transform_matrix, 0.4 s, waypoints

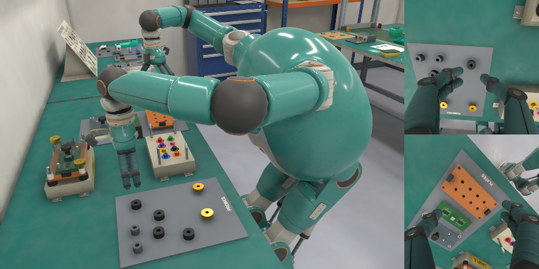R 390 -292 940, 0 0 -100, -71 71 0, 110, tips 0 -64 146, 12 63 147, -12 63 147. L 532 204 892, 0 3 -100, 1 -100 -3, 31, tips 0 24 145, 12 -23 147, -12 -23 147. Base. Camera 520 891 1347, -21 -86 -46, -96 26 -5
right matrix: -0.706 -0.708 0.000 0.390 -0.708 0.706 -0.003 -0.292 0.002 -0.002 -1.000 0.940; gripper: 0.110; thumb: 0.000 -0.064 0.146; index: 0.012 0.063 0.147; middle: -0.012 0.063 0.147
left matrix: 1.000 0.007 -0.001 0.532 0.007 -0.999 0.034 0.204 -0.001 -0.034 -0.999 0.892; gripper: 0.031; thumb: 0.000 0.024 0.145; index: 0.012 -0.023 0.147; middle: -0.012 -0.023 0.147
base: 0.000 0.000 0.000

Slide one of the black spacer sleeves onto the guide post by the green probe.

right matrix: -0.706 -0.708 -0.001 0.389 -0.708 0.706 -0.003 -0.292 0.003 -0.001 -1.000 0.940
left matrix: 1.000 0.006 0.003 0.532 0.006 -0.999 0.034 0.206 0.003 -0.034 -0.999 0.833; gripper: 0.030; thumb: 0.000 0.025 0.145
